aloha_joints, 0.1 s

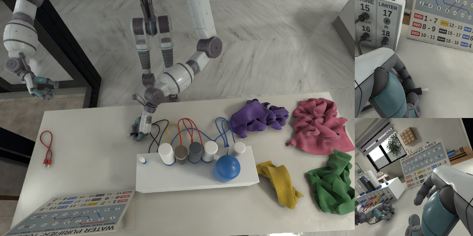R joints -25 63 17 97 -30 47 147, 473 -478 183, 9 90 -42, 98 -1 18, 11, tips 24 36 133, 26 80 136, 9 54 93. L joints 34 21 -53 93 4 -42 93, 676 -111 1, 18 -69 -70, -97 -26 1, 0, tips 24 -44 133, 27 -71 135, 9 -55 80. Torso joints 554. Base. Camera 1054 165 970, -43 -2 -90, 5 100 -5
[0.599, 0.361, -0.929, 1.626, 0.075, -0.725, 1.625, 0.00, 0.024, -0.044, 0.133, 0.027, -0.071, 0.135, 0.009, -0.055, 0.080, -0.428, 1.091, 0.305, 1.696, -0.515, 0.823, 2.560, 0.10, 0.024, 0.036, 0.133, 0.026, 0.080, 0.136, 0.009, 0.054, 0.093, 0.554, 0.000, 0.000, 0.000]

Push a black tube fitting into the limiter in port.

[0.604, 0.366, -0.931, 1.641, 0.081, -0.739, 1.627, 0.00, 0.027, -0.063, 0.122, 0.031, -0.052, 0.123, 0.009, -0.056, 0.078, -0.428, 1.091, 0.305, 1.696, -0.515, 0.823, 2.560, 0.10, 0.024, 0.036, 0.133, 0.026, 0.080, 0.136, 0.009, 0.054, 0.092, 0.554, 0.000, 0.000, 0.000]
